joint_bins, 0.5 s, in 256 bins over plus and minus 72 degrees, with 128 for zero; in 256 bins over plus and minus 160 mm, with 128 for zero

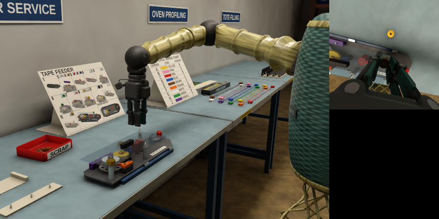R joints 107 54 70 113 96 80 -93, 686 -244 122, 0 -1 -100, -50 -87 0, 22. Torso joints 620. Base. Camera 550 985 488, 3 -97 -25, -100 -3 2

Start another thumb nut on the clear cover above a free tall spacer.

125 114 135 135 129 128 44 28 127 128 128 128
